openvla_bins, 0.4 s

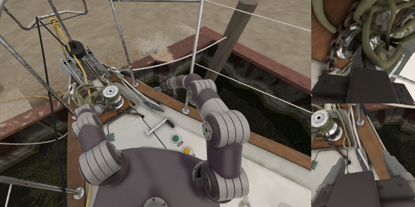R 35 -130 921, -48 -2 88, 73 -57 39, 94. L -422 -4 1101, 7 -33 94, -14 -94 -32, 12. Camera 1059, 0 -55 -83

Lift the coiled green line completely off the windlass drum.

127 128 128 128 128 128 255 149 133 117 167 98 111 0
